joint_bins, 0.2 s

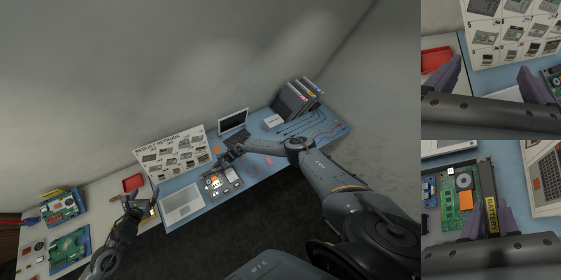R joints 45 36 -96 58 -30 26 -160, 436 -179 50, 0 66 -75, 100 1 0, 26. L joints 4 59 -51 117 3 -30 -129, 446 209 233, 71 -32 -63, -42 -91 0, 94. Torso joints 653. Base. Camera 217 -29 967, 41 -21 -89, -45 -89 0

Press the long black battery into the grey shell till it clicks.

130 126 122 125 133 131 131 0 128 128 128 128 128 128 128 255 128 128 128 128
